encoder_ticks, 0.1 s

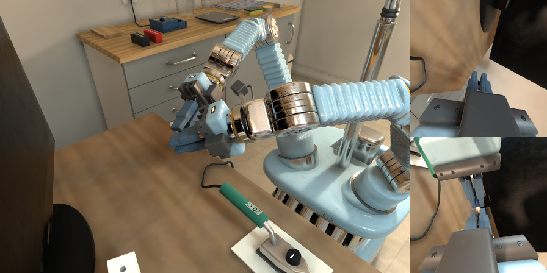R joints 2 9 26 94 -42 16 -47, 634 -95 139, 88 35 -32, 41 -25 88, 8. L joints -26 33 -5 57 28 48 51, 664 -62 133, 50 -74 -45, 41 -25 88, 9. Torso joints 193. Camera 894 316 459, -50 -64 -58, -77 64 -4
2072,2148,2346,3121,1574,2229,1513,8,1751,2429,1995,2693,2365,2596,2632,9,193

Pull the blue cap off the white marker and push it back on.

2071,2150,2346,3120,1574,2227,1513,0,1742,2429,1995,2699,2363,2589,2637,0,193
